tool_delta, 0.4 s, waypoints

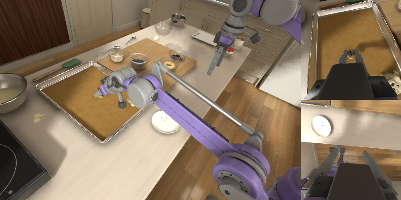R 306 361 588, 0 100 0, 60 0 80, 80. L -158 540 565, -48 75 45, 69 0 73, 24. Camera 588, 9 70 71, 99 -12 0

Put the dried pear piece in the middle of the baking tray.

R500500500 L495504533499501502498
